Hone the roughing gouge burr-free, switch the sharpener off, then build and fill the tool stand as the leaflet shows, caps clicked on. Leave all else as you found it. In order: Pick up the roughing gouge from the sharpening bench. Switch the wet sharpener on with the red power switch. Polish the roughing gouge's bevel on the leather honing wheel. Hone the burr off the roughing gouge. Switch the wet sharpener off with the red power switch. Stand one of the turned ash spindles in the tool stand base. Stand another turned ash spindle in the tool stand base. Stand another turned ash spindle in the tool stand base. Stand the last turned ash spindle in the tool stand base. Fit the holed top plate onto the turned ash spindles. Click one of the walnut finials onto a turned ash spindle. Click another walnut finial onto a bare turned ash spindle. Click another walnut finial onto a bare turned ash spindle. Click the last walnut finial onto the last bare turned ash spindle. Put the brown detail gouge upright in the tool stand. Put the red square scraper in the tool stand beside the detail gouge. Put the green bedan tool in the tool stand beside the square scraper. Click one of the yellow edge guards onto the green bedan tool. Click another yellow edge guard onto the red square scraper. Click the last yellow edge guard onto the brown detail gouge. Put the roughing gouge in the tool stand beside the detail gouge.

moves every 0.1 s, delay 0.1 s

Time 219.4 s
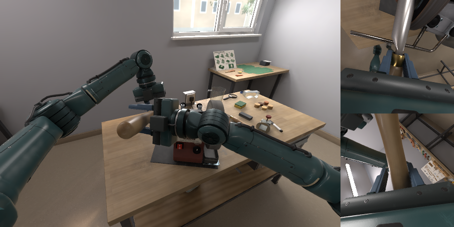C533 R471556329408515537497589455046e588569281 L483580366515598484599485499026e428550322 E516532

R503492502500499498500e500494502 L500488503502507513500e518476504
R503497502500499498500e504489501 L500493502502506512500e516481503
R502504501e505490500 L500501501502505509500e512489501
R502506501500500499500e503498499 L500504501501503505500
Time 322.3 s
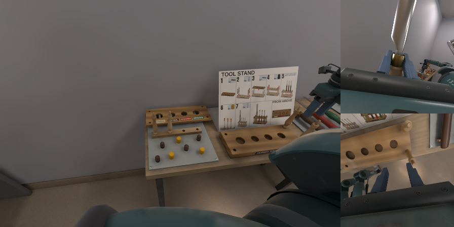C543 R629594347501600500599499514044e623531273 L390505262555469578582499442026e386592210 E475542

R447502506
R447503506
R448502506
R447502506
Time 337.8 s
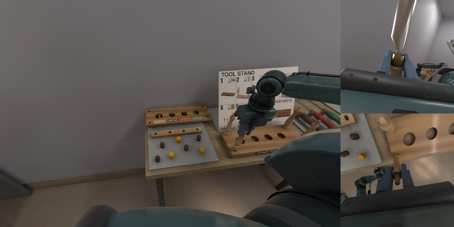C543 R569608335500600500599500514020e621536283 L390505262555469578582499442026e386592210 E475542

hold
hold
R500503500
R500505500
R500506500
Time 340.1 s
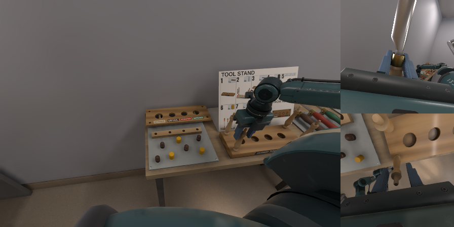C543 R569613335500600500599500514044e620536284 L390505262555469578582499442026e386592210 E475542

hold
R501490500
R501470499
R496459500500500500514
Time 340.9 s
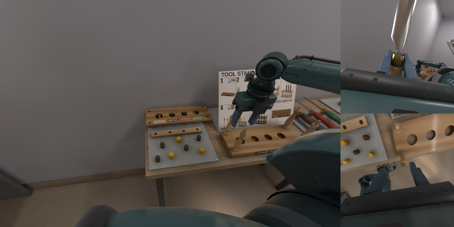C542 R560596338500600500599500514058e618540291 L390505262555469578582499442026e386592210 E475542

R455507518
R457509520
R461511523
R465514527e466518532
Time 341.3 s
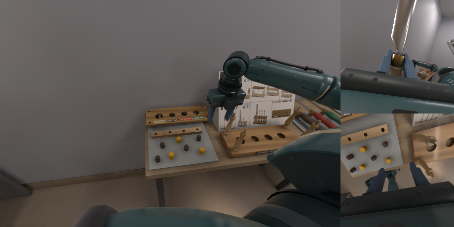C543 R541600347500600500599500514058e604551308 L390505262555469578582499443026e386592210 E475542

R470516531e468513527
R473518535
R475520537
R476522538
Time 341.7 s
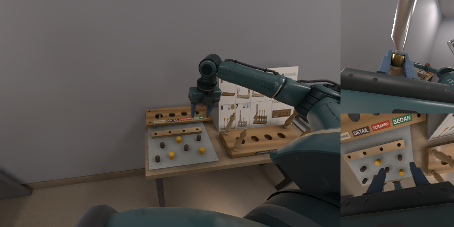C543 R528608362500600499599500514058e589558320 L390505262554469578582499443026e386592210 E475542

R477522539
R478522539
R478521538
R478521538
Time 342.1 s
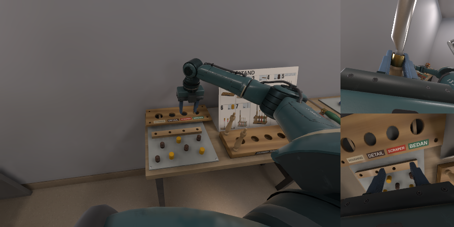C543 R518618379500600499599500514058e571562327 L390505262554469578582499443026e386592210 E475542

R478520538
R482517532
R492510517
hold
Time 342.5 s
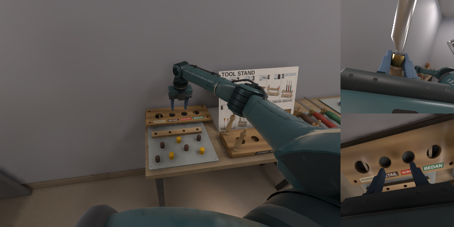C543 R510625391500600499599500514058e552563330 L390505262554469578582499443026e386592210 E475542

hold
R501500501
hold
hold
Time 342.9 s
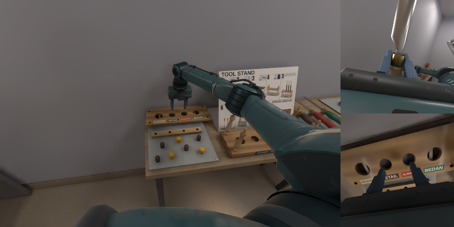C543 R510625392500600500599500514058e552563330 L390505262555469578582499442026e386592210 E475542

R500511499
R500522499
R500524500
R500519500
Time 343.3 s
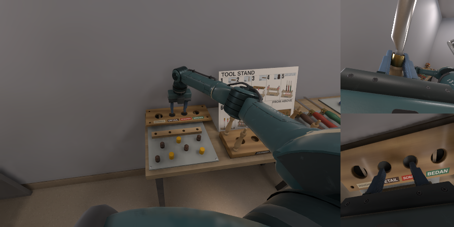C543 R510632392500600500599500514058e550566329 L390505262555469578582499442026e386592210 E475542

R500517500
R501515500
R500509500
hold
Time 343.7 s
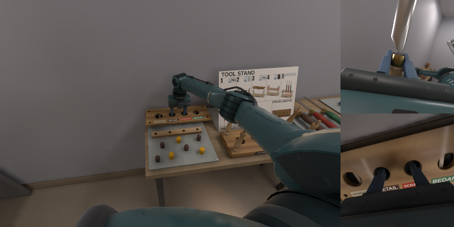C543 R510638391500600500599500514058e548568329 L390505262555469578582499442026e386592210 E475542

R500500500
R501500500501500500460
R501500500501500500460
R500500500500501500460
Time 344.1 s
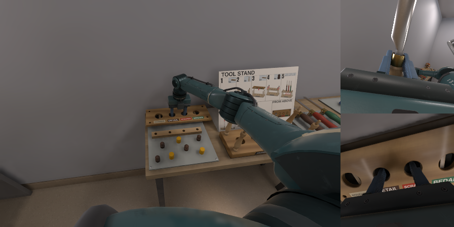C543 R510639392500600501599500514049e548568328 L390505262555469578582499442026e386592210 E475542

R500500500500501500460
R500500500500500500460
hold
R500498500
R500487500
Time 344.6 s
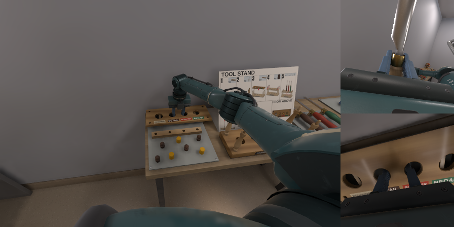C543 R510639392500600500599500514037e548568328 L390505262555469578582499442026e386592210 E475542

R500473499e511488505
R501466496e517486504
R501466490e522488502
R502467478
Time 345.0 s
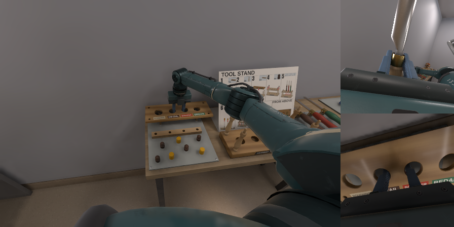C543 R510628390500600501599500514037e556563330 L390505262555469578582499442026e386592210 E475542

R503466467
R504466461
R504466460
R504466459
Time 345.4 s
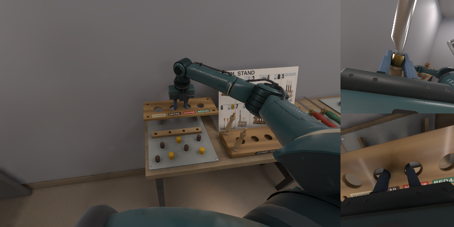C543 R511613376500600501599500514037e571561327 L390505262555469578582499442026e386592210 E475542

R504467459
R507469462
R512472468
R525479479e525489490
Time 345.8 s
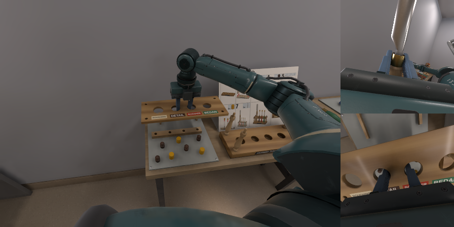C543 R514599359500600501599500514037e581557324 L390505262555469578582499442026e386592210 E475542

R537487491e532487485
R546494500
R551497505
R552498506
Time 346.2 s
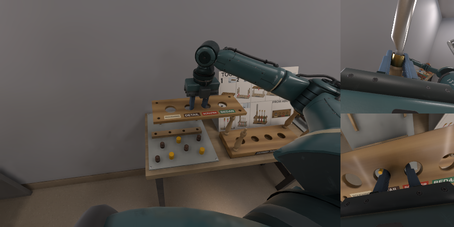C543 R532594355500600501599500514037e597552315 L390505262555469578582499442026e386592210 E475542

R552498506
R552497507
R552497507
R550498507
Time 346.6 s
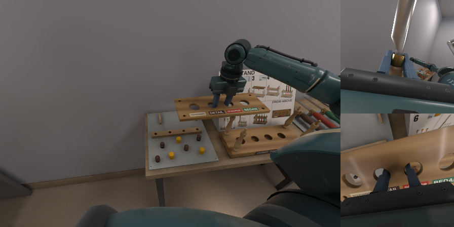C543 R555594358500600500599500514037e609547304 L390505262555469578582499442026e386592210 E475542

R547500506
R543501507
R540501507
R539501508
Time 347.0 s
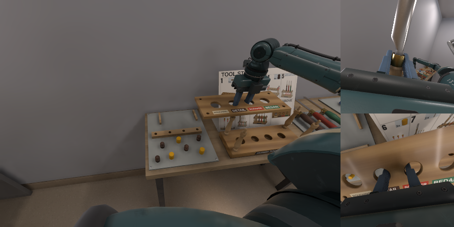C543 R575594361500600500599500514037e614543297 L390505262555469578582499442026e386592210 E475542

R539501508
R539502508
R538502508
R539501508
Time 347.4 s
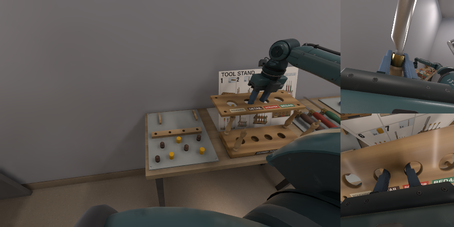C543 R592595365500600500599500514037e616542294 L390505262555469578582499442026e386592210 E475542

R536501507
R521500504
R507499501
hold
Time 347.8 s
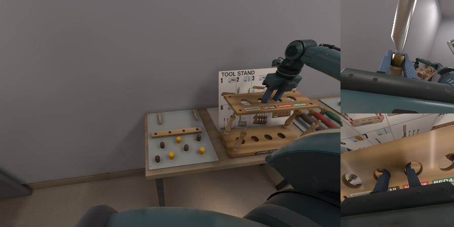C543 R604596368500600500599500514037e616542293 L390505262555469578582499442026e386592210 E475542

hold
R501501489
R503502478
R504502474
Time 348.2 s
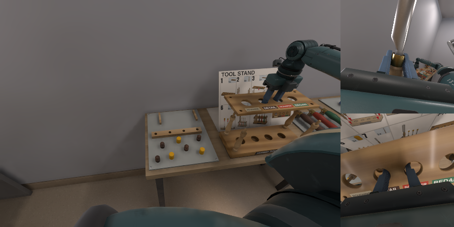C543 R605597364500600500599500514037e618539289 L390505262555469578582499442026e386592210 E475542

R504502475
R503503475500500500500e508488477
R503503477e506490480
R502505486e503494489
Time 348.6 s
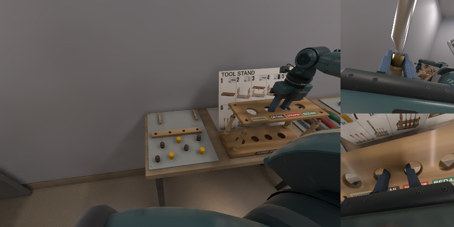C543 R606598353500600501599500514037e622533279 L390505262555469578582499442026e386592210 E475542

R501508495e501499497
hold
R501501500
hold
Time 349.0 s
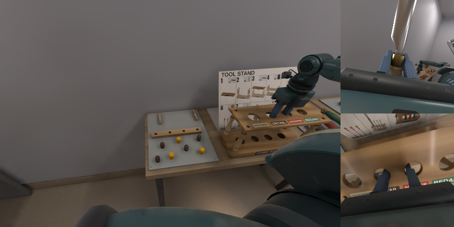C543 R607601351500600500599500514037e622533278 L390505262555469578582499442026e386592210 E475542

hold
hold
R500501500
R500503500
R500504500
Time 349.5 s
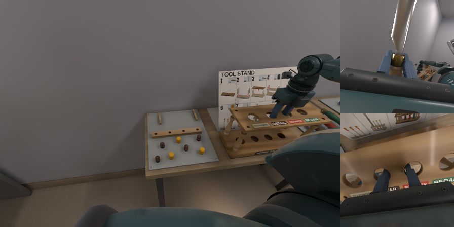C543 R607602351500600500599500514037e622533278 L390505262555469578582499442026e386592210 E475542

R500504500
R500505500
R500505500
R500505499
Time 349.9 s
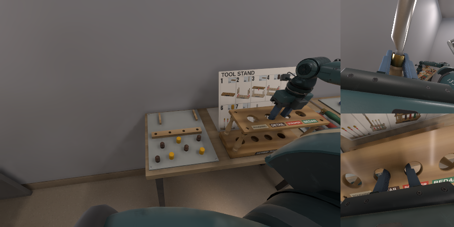C543 R607604351500600500599500514037e622533279 L390505262555469578582499442026e386592210 E475542

R500505499
R500504500
R500504500
R500504500
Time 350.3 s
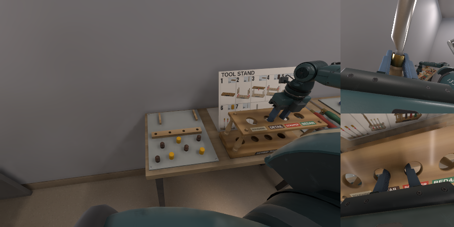C543 R607607351500600500599500514037e622533279 L390505262555469578582499442026e386592210 E475542

R500504500
R500505500
R500499500
hold
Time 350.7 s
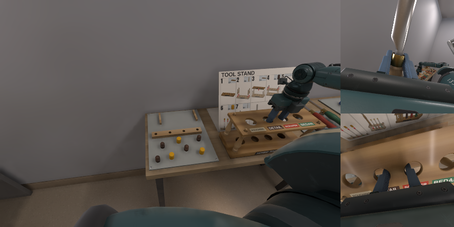C542 R607608351500600500599500514037e622534280 L390505262555469578582499442026e386593210 E475542

hold
hold
hold
hold
R501500500500500500519
